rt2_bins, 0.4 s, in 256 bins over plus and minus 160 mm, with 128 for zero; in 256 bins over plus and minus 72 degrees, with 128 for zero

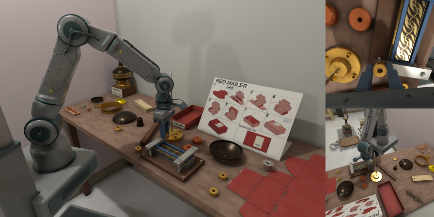R 269 -416 79, -1 0 -100, -99 15 1, 26. Base. Camera -451 -653 528, 87 29 -40, 31 -95 -3

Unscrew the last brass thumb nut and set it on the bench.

0 128 128 128 128 128 210 255 128 128 128
